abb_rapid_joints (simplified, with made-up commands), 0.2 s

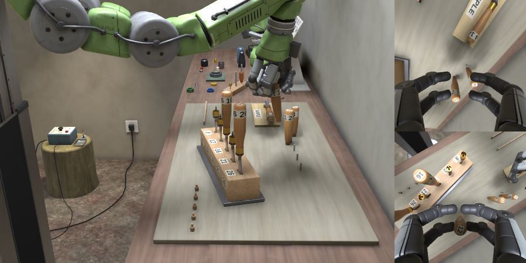R joints -21 32 30 52 125 159 77, 559 47 212, -14 19 -97, 49 86 10, 4, tips 18 -12 128, 18 8 126, -18 17 130, -18 -17 130. L joints 11 3 54 50 148 118 -18, 598 264 133, 21 -9 -97, 85 52 13, 31, tips 18 24 130, 18 -23 131, -18 -24 130, -18 24 130. Torso joints 811. Base. Camera 472 -992 535, -7 92 -38, 100 6 -3
T_ROB_R: MoveAbsJ [-21.0,31.9,30.2,51.7,125.0,159.3,76.6], v10, fine, tool0;
T_ROB_R: g_MoveTo 4.4;
T_ROB_R: Set_thumb [18.4,-12.0,127.6];
T_ROB_R: Set_index [18.4,8.4,126.3];
T_ROB_R: Set_middle [-18.4,16.5,129.8];
T_ROB_R: Set_ring [-18.4,-16.8,129.8];
T_ROB_L: MoveAbsJ [10.8,2.6,53.8,50.3,147.7,117.5,-18.2], v10, fine, tool0;
T_ROB_L: g_MoveTo 31.2;
T_ROB_L: Set_thumb [18.4,23.8,130.2];
T_ROB_L: Set_index [18.4,-23.5,130.5];
T_ROB_L: Set_middle [-18.4,-23.7,130.4];
T_ROB_L: Set_ring [-18.4,23.6,130.4];
Set_torso [811.1];
Set_base [0.0,0.0,0.0];

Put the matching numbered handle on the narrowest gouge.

T_ROB_R: MoveAbsJ [-20.2,29.4,35.4,50.1,123.0,166.1,88.3], v150, fine, tool0;
T_ROB_R: g_MoveTo 4.3;
T_ROB_R: Set_thumb [18.4,-11.8,127.3];
T_ROB_R: Set_index [18.4,8.3,126.1];
T_ROB_R: Set_middle [-18.4,8.4,125.7];
T_ROB_R: Set_ring [-18.4,-8.6,125.6];
T_ROB_L: MoveAbsJ [9.7,3.4,53.9,48.7,148.0,113.9,-34.9], v60, fine, tool0;
T_ROB_L: Set_thumb [18.4,23.6,130.1];
T_ROB_L: Set_index [18.4,-23.9,130.5];
T_ROB_L: Set_middle [-18.4,-24.1,130.4];
T_ROB_L: Set_ring [-18.4,24.1,130.4];
Set_base [-0.1,0.0,0.0];
